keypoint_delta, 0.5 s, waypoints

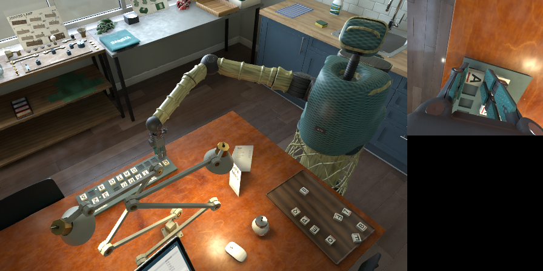R -297 1249 1115, 0 100 1, 58 0 -81, 35. Base. Camera 1301, -2 71 71, 100 3 0

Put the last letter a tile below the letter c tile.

R501513500507500488491500510 B500500500
